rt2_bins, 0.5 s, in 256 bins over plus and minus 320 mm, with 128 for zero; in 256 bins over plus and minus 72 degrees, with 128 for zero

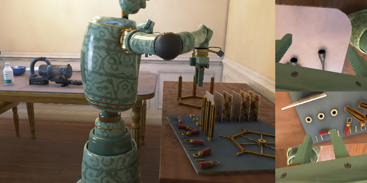R 355 -366 196, 0 1 -100, -20 -98 -1, 36. L 341 392 241, 1 -1 -100, -50 -87 0, 110. Base. Camera -174 -1359 435, 23 94 -25, 97 -24 1

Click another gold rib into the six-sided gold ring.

0 121 94 126 128 128 132 171 128 128 128 128 128 128 0 128 128 128
